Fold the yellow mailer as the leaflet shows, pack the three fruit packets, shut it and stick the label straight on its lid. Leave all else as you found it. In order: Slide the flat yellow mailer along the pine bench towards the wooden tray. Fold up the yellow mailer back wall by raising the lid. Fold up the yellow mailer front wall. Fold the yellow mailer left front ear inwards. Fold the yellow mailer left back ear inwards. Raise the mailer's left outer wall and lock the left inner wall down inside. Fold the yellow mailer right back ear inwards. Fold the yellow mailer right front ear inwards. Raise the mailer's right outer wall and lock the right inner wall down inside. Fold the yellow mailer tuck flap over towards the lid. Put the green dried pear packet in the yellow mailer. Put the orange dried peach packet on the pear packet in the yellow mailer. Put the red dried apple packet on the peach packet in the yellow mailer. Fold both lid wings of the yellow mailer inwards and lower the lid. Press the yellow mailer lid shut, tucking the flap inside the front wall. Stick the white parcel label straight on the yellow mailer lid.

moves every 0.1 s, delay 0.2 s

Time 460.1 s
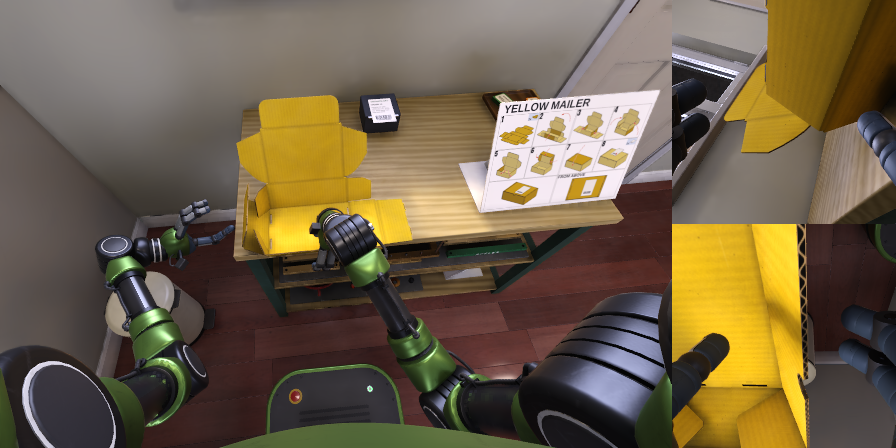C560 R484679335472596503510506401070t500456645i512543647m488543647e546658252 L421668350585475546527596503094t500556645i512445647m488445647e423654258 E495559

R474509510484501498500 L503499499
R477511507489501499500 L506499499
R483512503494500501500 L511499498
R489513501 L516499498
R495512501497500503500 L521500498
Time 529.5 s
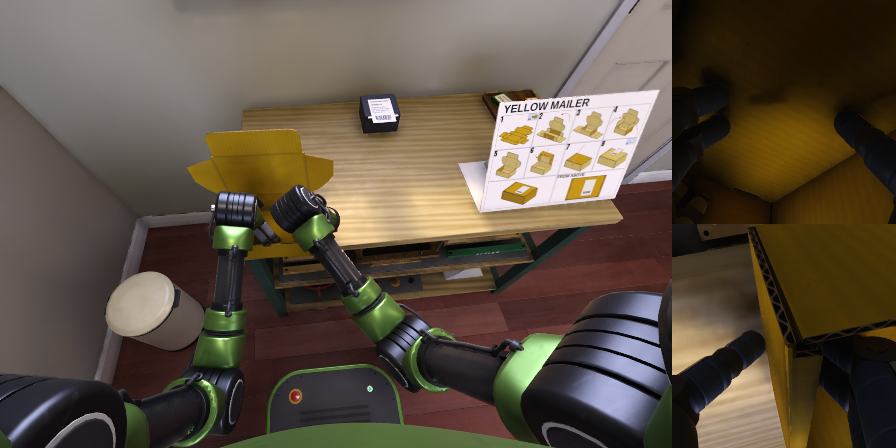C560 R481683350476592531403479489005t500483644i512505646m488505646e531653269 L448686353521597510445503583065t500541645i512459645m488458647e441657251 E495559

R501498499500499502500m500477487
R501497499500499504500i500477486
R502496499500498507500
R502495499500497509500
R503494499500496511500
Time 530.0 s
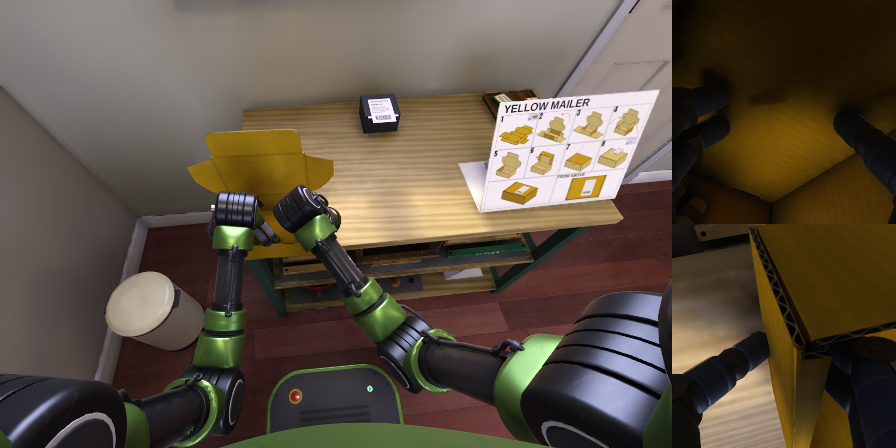C560 R481684350473591530404476488003t500485643i512504646m488505645e532654268 L448686353521597510445503583065t500540645i512459645m488458647e441657251 E495559

R503492499500496512500
R503492500500496511500
R502491500500497509500
Rt500525487i500475485m500475485 L501511497
hold
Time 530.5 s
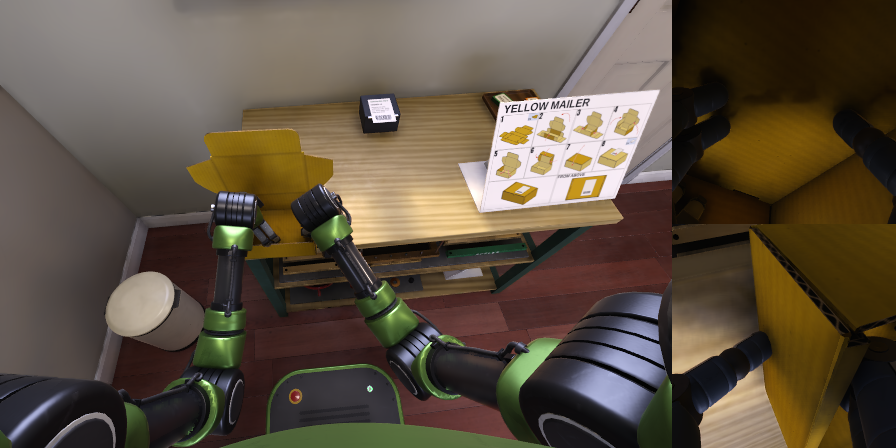C560 R481683350459587528409462483003t500485642i512505646m488506646e536655265 L448686353521597510445503583065t500540645i512458645m488458647e441657251 E495559

hold
hold
R500496500500500500500t500520491i500479488m500480488 L501509497
R500497500500501499500t500515494i500483490m500483491 L501506497
R501499501501501496500t500512496i500485492m500486492 L502501498
R502501502501502495500t500510497i500487493m500487493 L503495500
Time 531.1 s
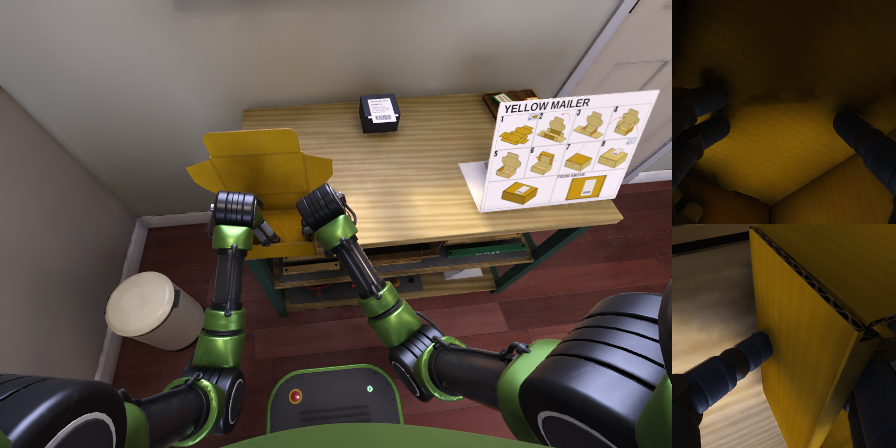C560 R481682350458586527409461483004t500485642i512505647m488506646e536655265 L448686353521597510445503583065t500540645i512459645m488458647e441657250 E495559

R507503507501501495500t500509498 L508488504
R512503511500501496500t500508498i500488494m500488494 L513481510500499499500
R519503517500499497500t500507498i500489494 L519477516500498500500t500502500i500499500m500499500
R523501522i500490495m500489494 L523476520
R522500521t500506499i500491496m500490495 L522480519500498500500t500501500
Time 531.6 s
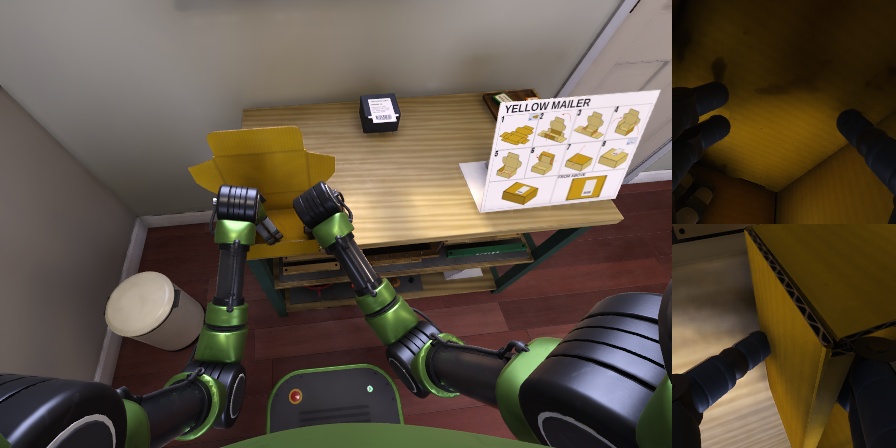C560 R485683353464589529407467484005t500484643i512505646m488506646e536654267 L452681355521597509444504583068t500543646i512458646m488458647e442656254 E495559

R515500514500499500500 L515487513
Ri500492495m500491495 L508493505
Rt500505499i500492496
Rt500504499i500493496m500492496
hold
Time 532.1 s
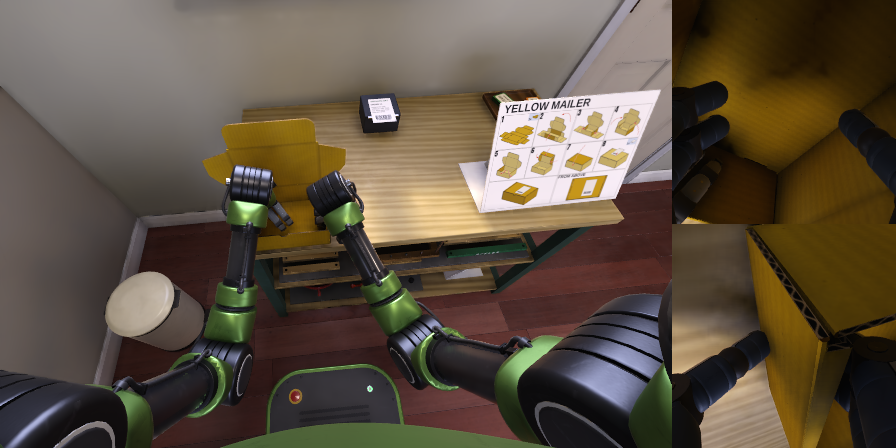C560 R490683358464589528407468483005t500484644i512505646m488506646e536654269 L457676360521597510443504582069t500544646i512458646m488458647e444654261 E495559

R501499500
R505499503 L505496504
R511498509 L511491509500499500500
R517498515501499501500i500492496m500491496 L517485515
R521498520501498501500 L521481518500498500500
R520499519t500505498 L520482517
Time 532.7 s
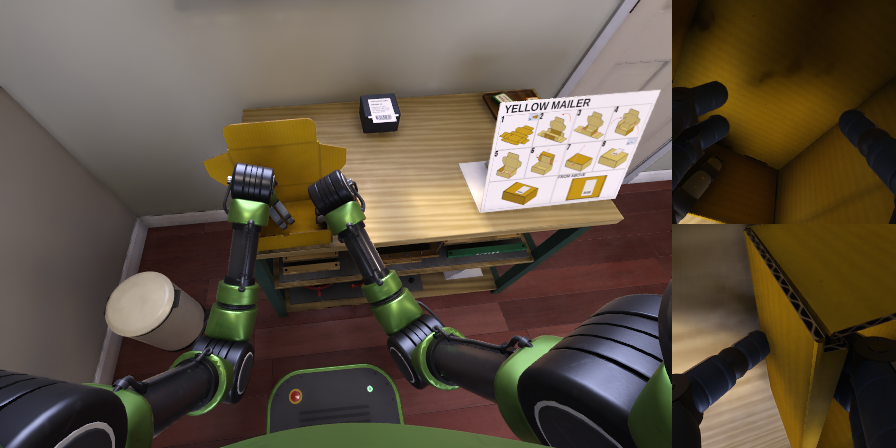C560 R492683360464589528407468483005t500483644i512505646m488506646e537654270 L459675362521597510442504582069t500544646i512458646m488458647e445654264 E495559

R516499515 L516485513
R510499509m500491495 L511490508500499500500
R505499504t500507499i500491496m500490495
Rt500508498i500490495m500489494
hold
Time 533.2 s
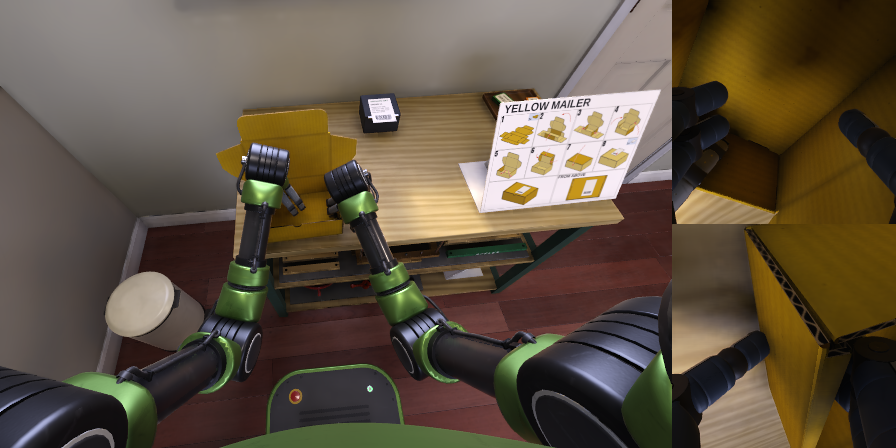C560 R498683366463589528407467481005t500483644i512505646m488506646e538653272 L466669367521597510441504580069t500544646i512458646m488458647e448651271 E495559

Rt500507498i500491496
Ri500492496m500490495
hold
Rt500506498
R500499498m500491495
Ri500493496
Ri500492496
Rm500490495
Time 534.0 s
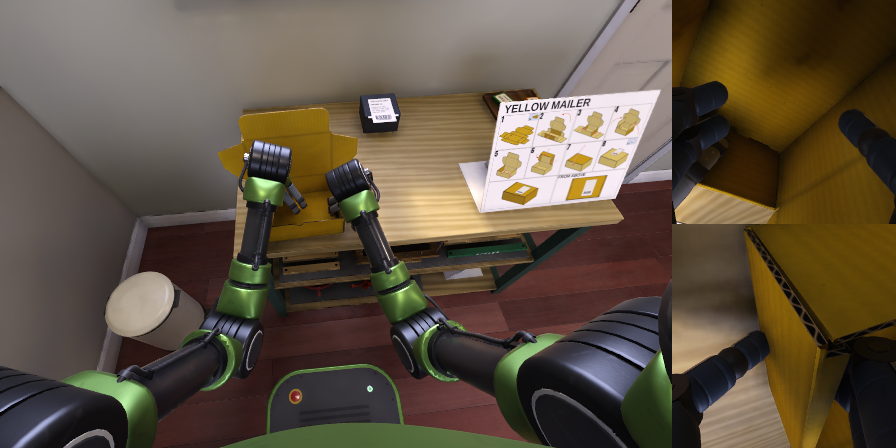C560 R499683366463589528407467481005t500483644i512505646m488506646e538653272 L466669368521597510441505580069t500544646i512458646m488458647e448651272 E495559

Rt500507498i500491496m500489495
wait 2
Rt500505498i500494497m500493496 L497497500501497501500
Rt500501500i500499499m500498499 L494496500501495501500
Rt500499500i500501500m500501500 L491504501500495503500
R501497499t500497500i500502500m500502500 L490517502498496504500
R501492499t500496500i500503500m500503500 L492534503497500505500
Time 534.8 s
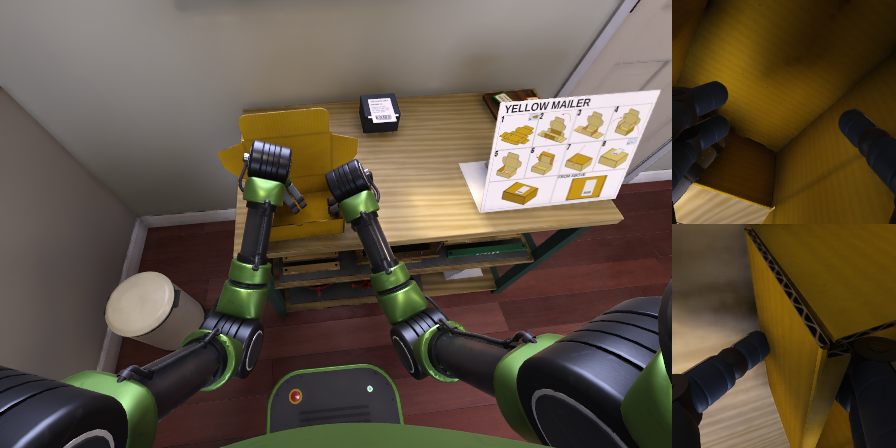C560 R499683366463589528407467481007t500483644i512506646m488507646e538653272 L465668368520597511438504578069t500544646i512458646m488458647e448651272 E495559

R501485498t500494501i500507500m500507500 L494543504496503505500
R500474497503501500500t500486501i500520500m500519500 L497542502497504503500
R500465496505502501500t500489501 L498533501
R501457495508503503500t500495501 L499524499
R503453496509504506500t500501500 L500516499
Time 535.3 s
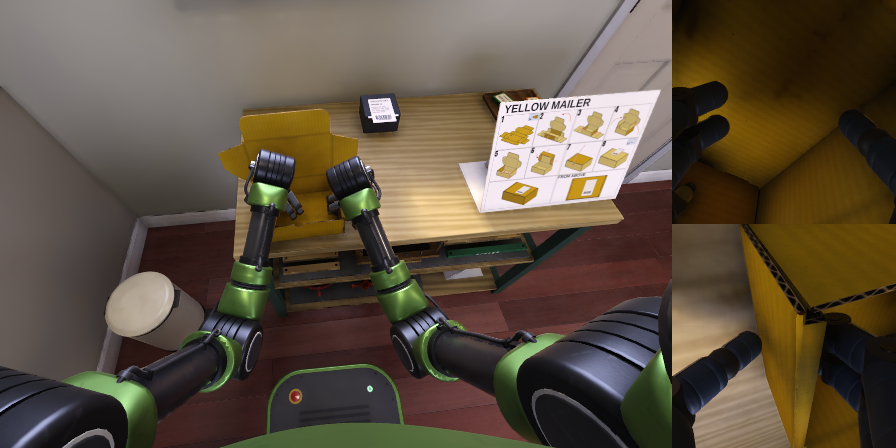C560 R499678366463588529407467481030t500472645i512519646m488519647e537653273 L462682369514599507439504579069t500544646i512458646m488458647e447651270 E495559

R506457501508507511500t500502500 L500511499
R509463508506510517500 L500507499
R512471514502513524500 L500507499
R513475518500514529500
R511478517497514532500
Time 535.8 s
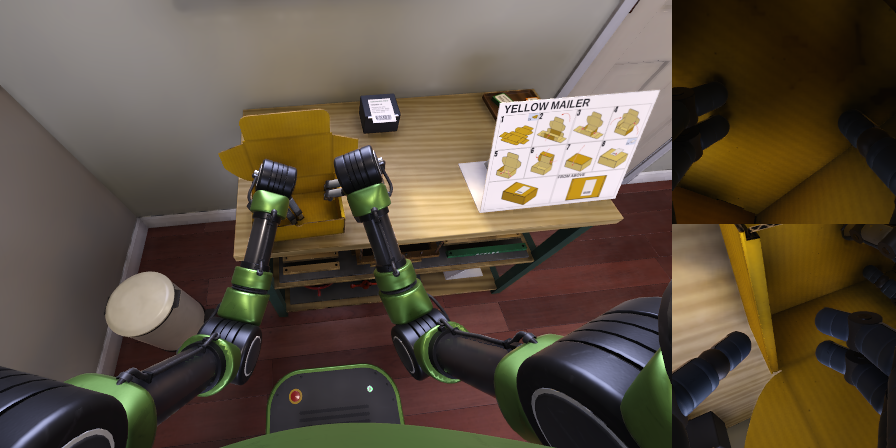C560 R500661367455579542411457485040t500471645i512528646m488528647e539653274 L462686370514599508439502579069t500543645i512458646m488458647e447652270 E495559

R508480515495513534500 Lt500502501i500500501
R504481511492512534500 Li500500501
R500482507490511534500
R496483504488510533500
R494483502486509533500
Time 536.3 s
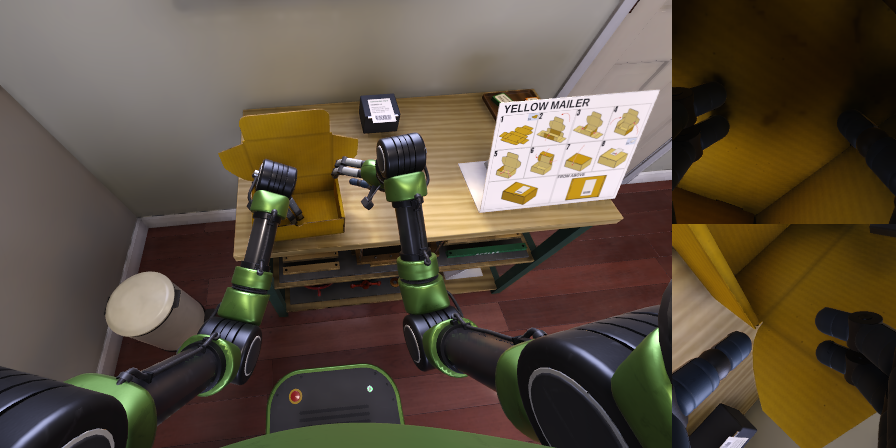C560 R503652374433556549437422504040t500471645i512528646m488528647e544653276 L462686370514599508439502579069t500543645i512457646m488458647e447652270 E495559

R493482502485509533500 Lt500503500
R494481502483508533500
R496480503482507532500
R500478505482507532500
R504477507481507531500 Lt500503501
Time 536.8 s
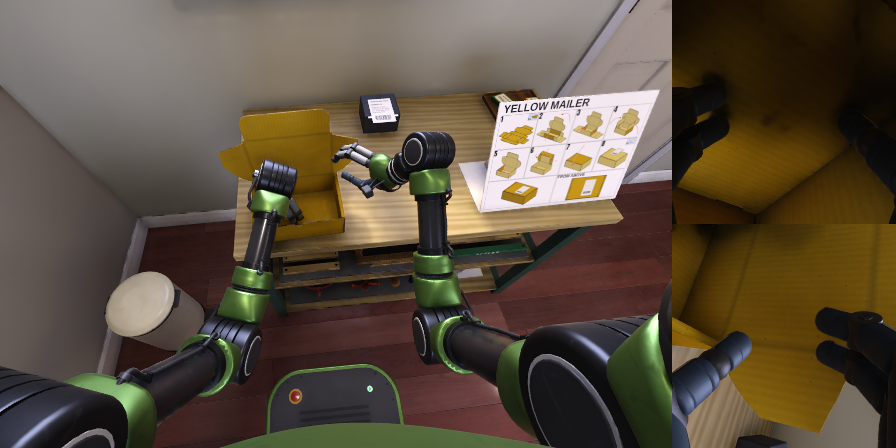C560 R501645375419532550480406527040t500471645i512528646m488528647e548653277 L462686370514599508439502579069t500543645i512457646m488458647e447652270 E495559

R507476510480507531500 Li500499501
R509475512479506530500 Lt500504501
R511475514478505529500
R510476516477503528500
R509478517475502526500
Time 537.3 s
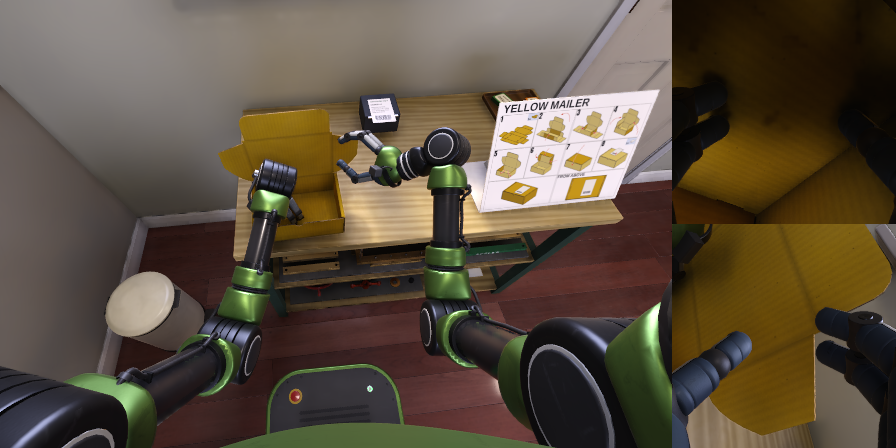C560 R503634379415508553526420554040t500471645i512528646m488528647e551651281 L462686370514599508439502579069t500544646i512458647m488458647e447652270 E495559

R505481517473499524500 Li500498501
R501483516471497522500
R496486514470493520500
R491488512469491518500 Lt500504500
R487490509470489515500 Li500497501
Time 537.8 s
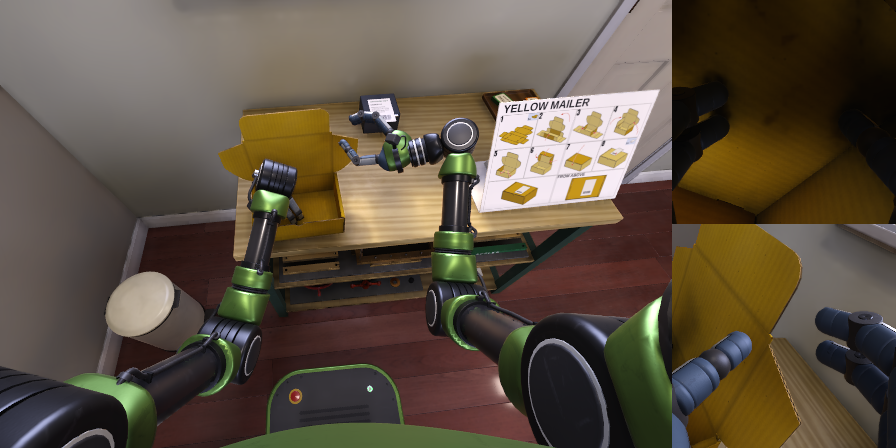C560 R505626385414499551546454576040t500471645i512528646m488528647e554647290 L462686370514599508439502579069t500544646i512458647m488458647e447652270 E495559

R485491507472488512500
R486492504477489509500
R489494502483491506500
R493496501490494504500
Li500496500
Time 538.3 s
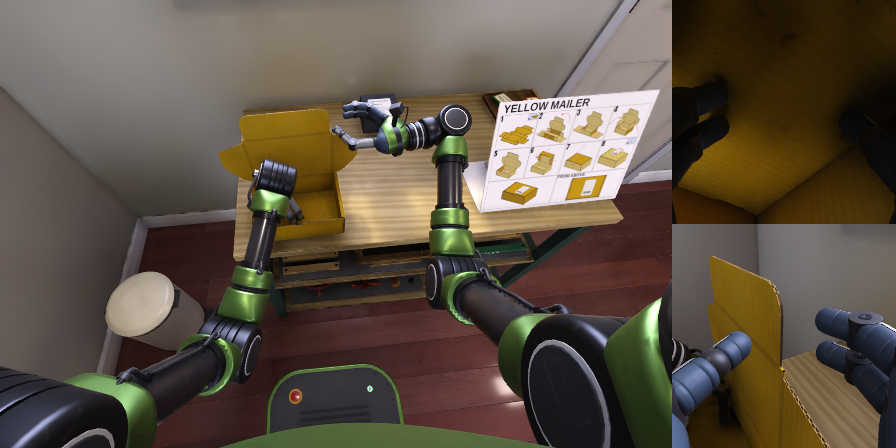C560 R500623388408500538538495592040t500471645i512528646m488528647e553641300 L462686370514599507439503579069t500544645i512458647m488458647e447652270 E495559

hold
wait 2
Lt500505500
hold
R499501500 Li500496501
hold
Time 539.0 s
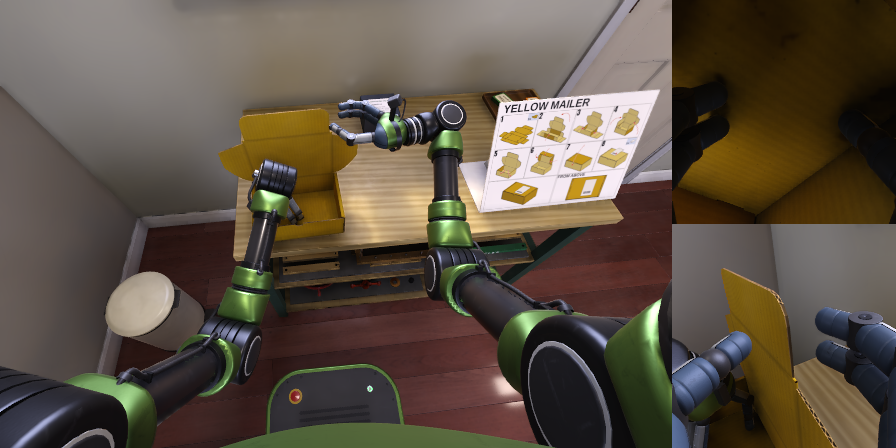C560 R499622388406500535535502594040t500471645i512528646m488528647e553640301 L462686370514599508439502579069t500544645i512458646m488458647e447652270 E495559

Lt500505501i500495501
R499500500
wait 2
R495500501499500500500t500504500i500495500m500495500
R490500502498500500500
R483500504497501501500t500504500m500495500
R478500506t500504500i500496500m500495500 Li500494500
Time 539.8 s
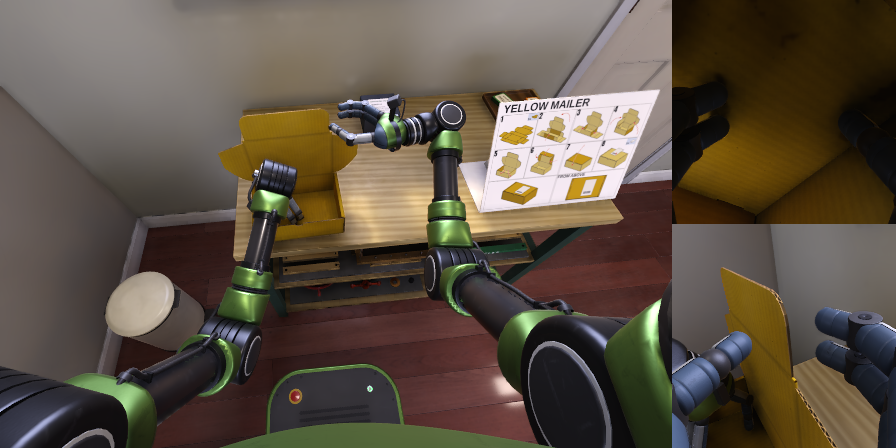C560 R499622389406500535535502594036t500473645i512525646m488526647e552640301 L462686370514599508439502579069t500544646i512458647m488458647e447652270 E495559

R477500506498500501500t500504500i500496500m500495500
R480499506t500504500i500496500m500495500
R486500504499500500500t500504500i500496500m500495500 Lt500506500
Rt500504500i500496500m500495500 Li500496501
Rt500504500i500496500m500495500 Li500497501
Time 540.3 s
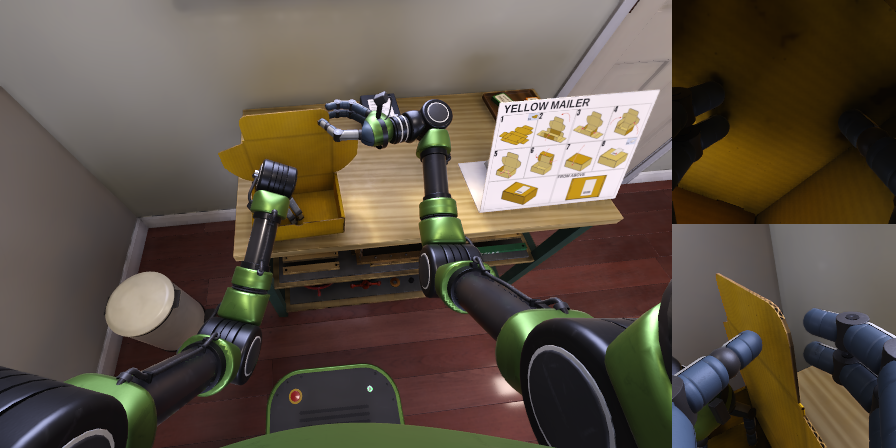C560 R491622391406500535535505594023t500479645i512519646m488518647e549639303 L462686370514599508439502579070t500544646i512456646m488458647e447652270 E495559

Rt500504500i500496500m500495500
R499499500t500504500i500496500m500495500 Li500497501
Rt500504500i500496500m500495500
Rt500504500i500496500m500495500
Rt500504500i500495500m500495500
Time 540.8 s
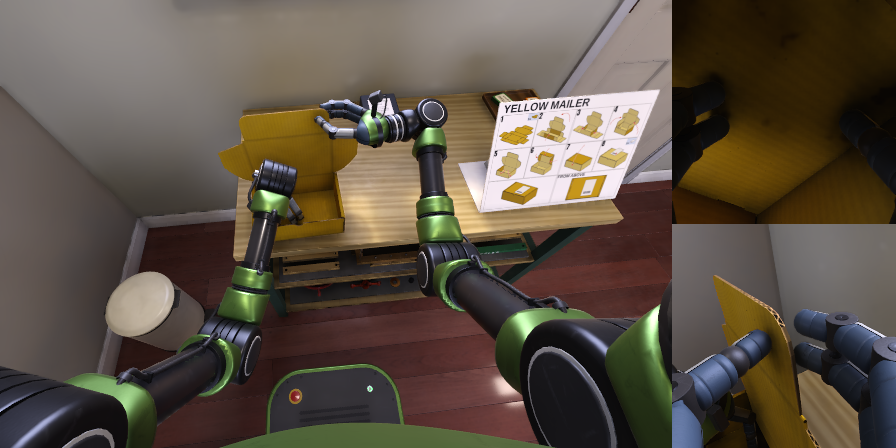C560 R490622391406500535535506593011t500484645i512514646m488511647e549639303 L462686370514599508439502579070t500544646i512456647m488458647e447652270 E495559

Rt500504500i500495500m500495500 Lt500505500i500497501
Rt500499500i500495500m500499500
Rt500499500i500495500 Li500498500
Rt500507497i500496498m500493497
Rt500520490i500488493m500484492
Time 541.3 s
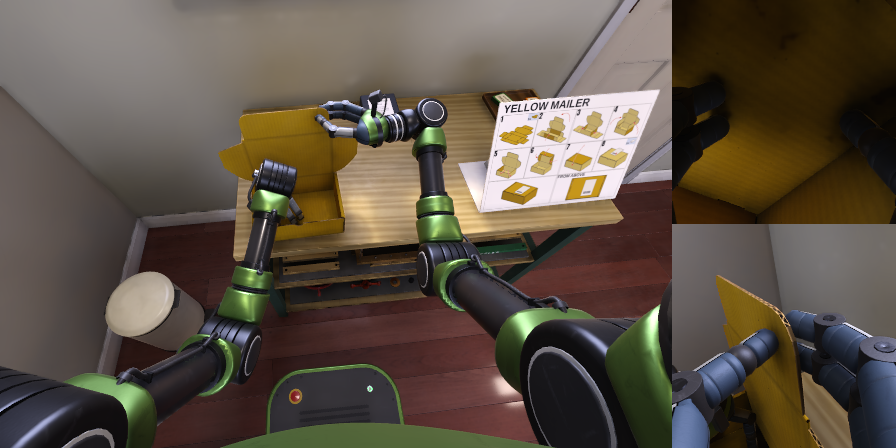C560 R490622391406500535535506593003t500487646i512507647m488507647e549639303 L462686370514599507439503579071t500545645i512456647m488458647e447652270 E495559

Rt500530482i500480488m500476487 Lt500504500
R499500502t500531481i500478487m500474485 Li500498501
R499501506501500500500t500529482i500478487
R499502514502500499500i500477487m500474485
R498504523504500499500 Lt500503501
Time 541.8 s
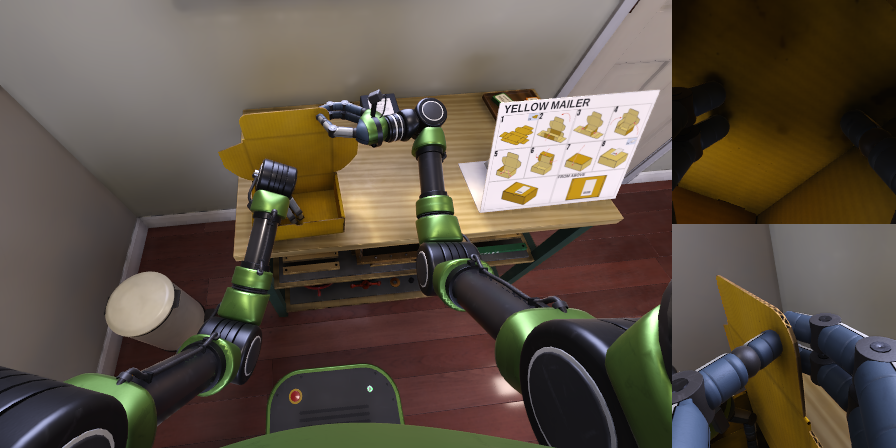C560 R489622392406500535535505594000t500491643i512506645m488505646e549638304 L462686370514599508439503579071t500545645i512457646m488458647e447652270 E495559

R496507531506501498500t500528483i500477486
R496510535508501497500
R496514536510501495500
R496518533513501494500i500474484m500477486
R497520525517501492500 Lt500502500
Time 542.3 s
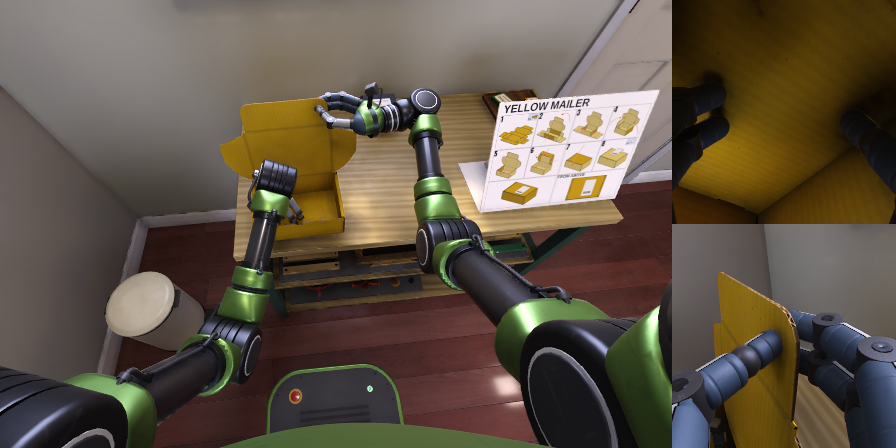C560 R488624403406499535535496594000t500491643i512508646m488503646e548629315 L462686370514599508439502579071t500545646i512457647m488458647e447652270 E495559

R499520516522501490500
R500520507526501489500t500527483i500470482 Li500498500
R501519501529501488500
R501518497530501487500
R501517496531501487500
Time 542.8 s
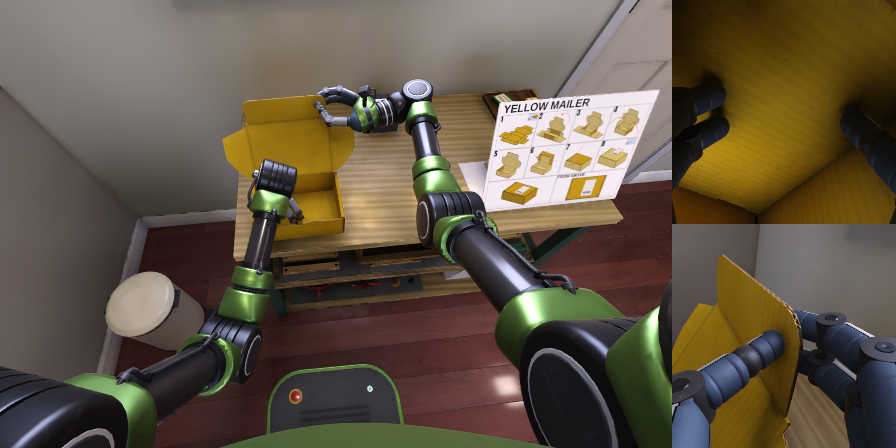C560 R487629410406499535533466588000t500493643i512509646m488504646e548622320 L462686370514599508439502580071t500545645i512456646m488458647e447652270 E495559

R501517495531501487500t500525485i500471483m500476485 Li500500501
R501517495531501487500 Lt500502501
R501517496531501487500 Li500501501
R501518496531501487500t500523486m500474484
R501519497531501487500 Lt500501500
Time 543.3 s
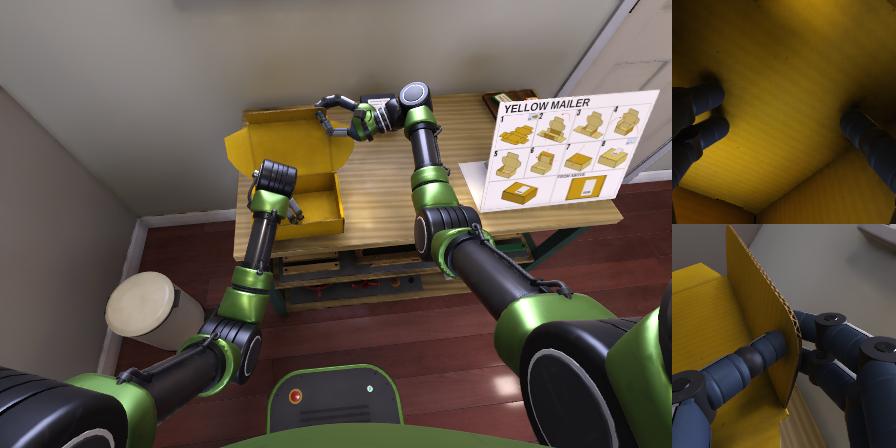C560 R487635409406499535525428565000t500494642i512509646m488505647e547628315 L462686370514599508439502580071t500545646i512456647m488458647e447652270 E495559

R501519497531501487500
R501519497532501487500 Li500502500
R501520497532501487500
R501519497531501487500
R501518497530501487500
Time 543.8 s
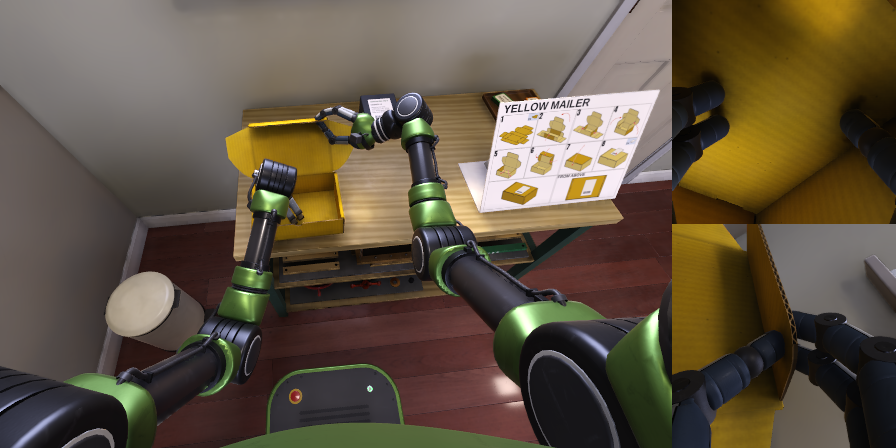C560 R487641408406499535512405528000t500493642i512508646m488505647e546635308 L462686370514599508439502580071t500545645i512456646m488458647e447652270 E495559

R501515498526501489500
R501512499521501491500 Li500503501
R501509500514501494500t500524487m500473483 Lt500500501
hold
hold
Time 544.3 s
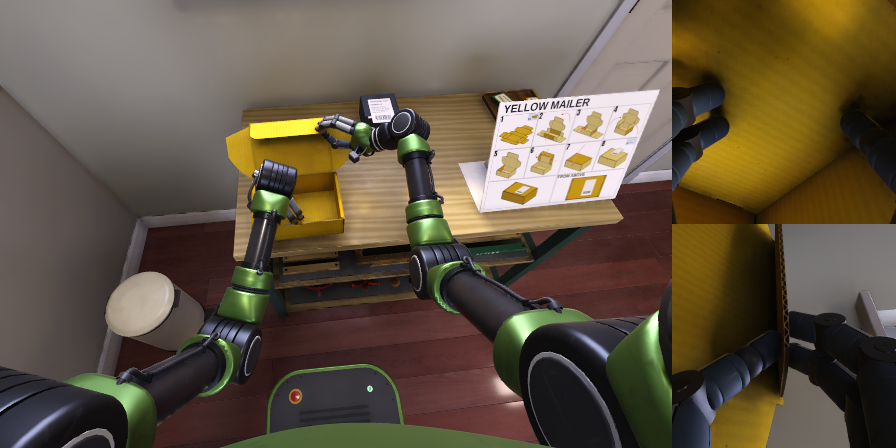C560 R488647407406499534499400495000t500493643i512507645m488505647e546640302 L462686370514599508439502580071t500545645i512456647m488458647e447652270 E495559

Lt500499500
Li500504500
hold
R500501499t500519490i500479490m500479488
R500498498497501500500t500507497i500493497m500493496
R501494496493501502500t500499500i500501500m500501500
R501487492486501505500t500498500i500502500m500502500 Li500505501
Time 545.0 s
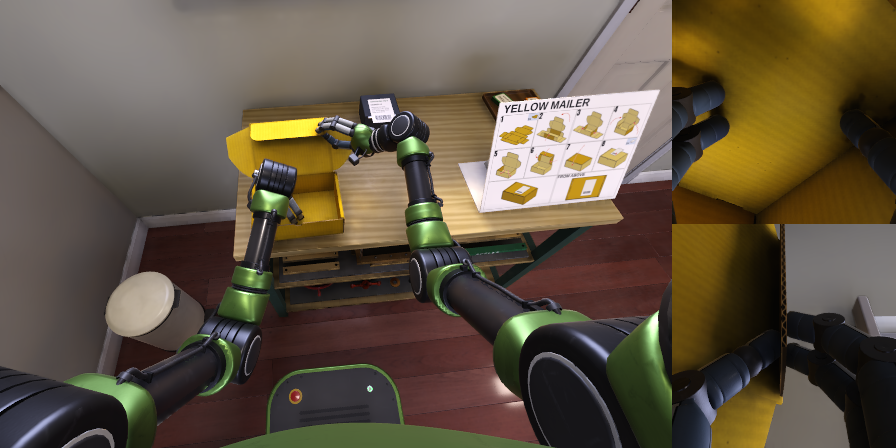C560 R488647407406500535498400492000t500492644i512507645m488505647e546640301 L462686370514599508439502580071t500545645i512456646m488458647e447652270 E495559

R501480489480501507500t500497500i500502500m500502500
R501475487474500509500t500496500i500503499m500503499 Lt500498500
R501473486471500510500t500487501i500512500m500516499
R502474487470500511500t500485501i500517500m500521498
R503476487471500511500t500489501i500517500m500520498 Li500506500
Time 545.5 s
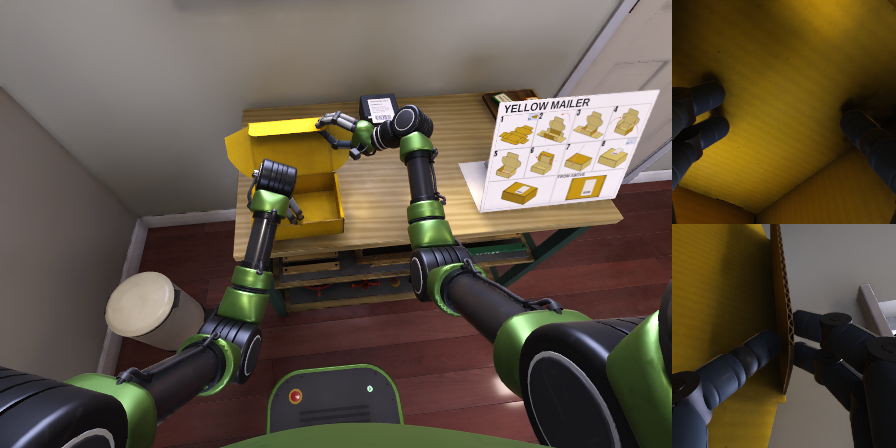C560 R488640404407500536506401516007t500488644i512513646m488510647e547639302 L462686370514599507439503580071t500545645i512456647m488458647e447652270 E495559

R509479487475499510500t500494501i500507501m500507500 Lt500498501
R517484486481499508500i500500501m500499501
R527490485487499505500i500497500
R534494485i500497500 Li500506500
R532497487
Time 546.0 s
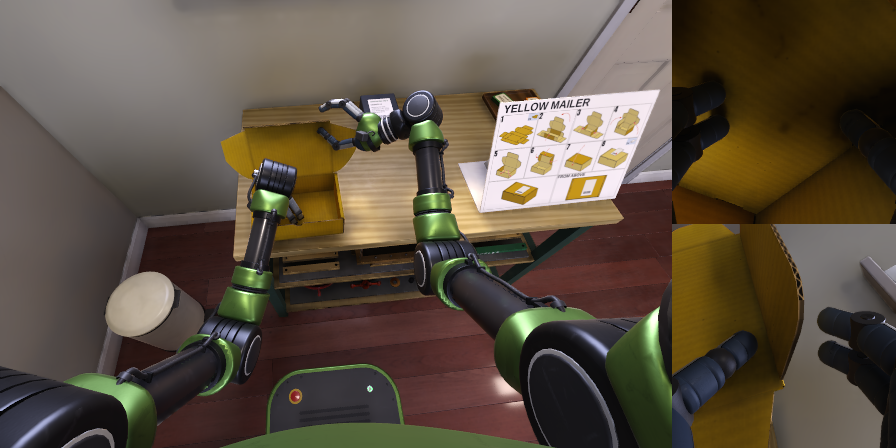C560 R492632398407500536519415549037t500474646i512528647m488527647e549639303 L462686370514599508439502579070t500545646i512456647m488458647e447652270 E495559

R526499490 Lt500497500
R515500494
hold
hold
Li500506501
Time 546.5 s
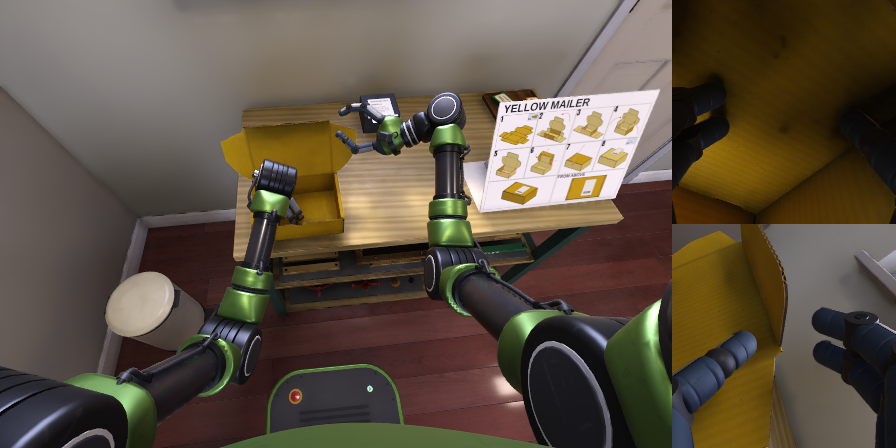C560 R502631394406500535520417553035t500474646i512525647m488526647e553640301 L462686370514599508439502579070t500545645i512457646m488458647e447652270 E495559

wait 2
R503499500500504500500t500495500i500505500m500505500 L500503498t500497501
R507497501500509500500 L500498498i500507500
R514495502500517500500 L500488498
R520493502499524500500t500498500 L499476498i500504500
R526490501499530501500 L499460499t500499500i500497500
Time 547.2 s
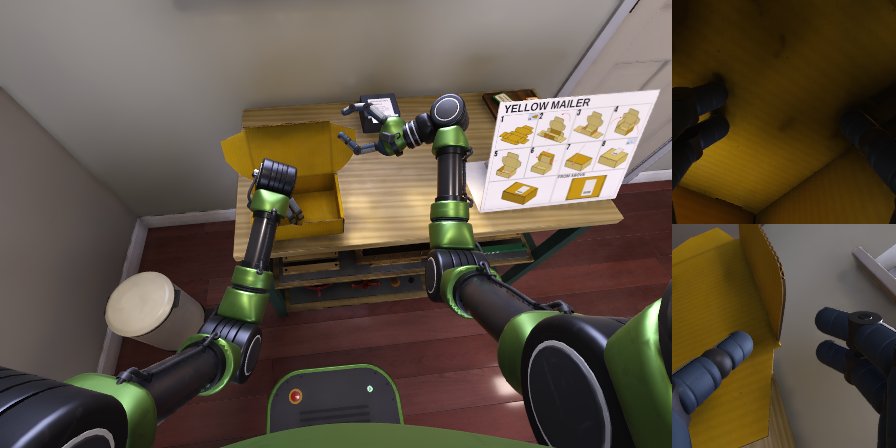C560 R504631394408500540522417551043t500470646i512529647m488530647e554642298 L462686370514599507439503579067t500544646i512461647m488458647e447652270 E495559

R530488499499533502500 L499450499t500502499i500495500
R532488497499534503500 L500446500i500495500
R532489497499535504500 L499448501
R532491496499535505500 L499458501
R531494495498535505500 L499470500
